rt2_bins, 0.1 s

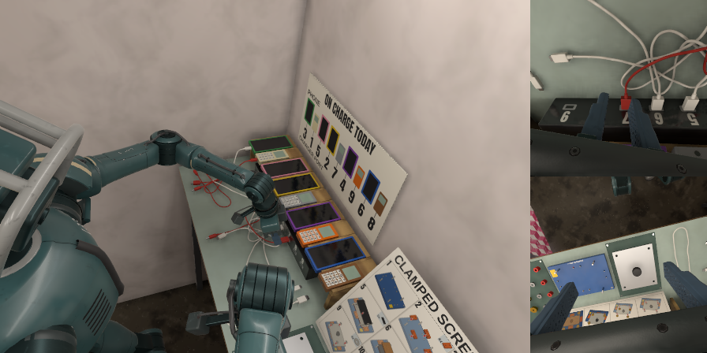R 362 -206 268, 0 0 -100, 0 100 0, 110. L 565 157 63, 30 -8 -95, 26 96 1, 27. Base. Camera 257 -405 866, 30 68 -67, 94 -33 9

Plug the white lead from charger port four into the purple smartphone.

0 128 128 128 128 128 128 0 117 122 130 127 127 92 193 128 128 128
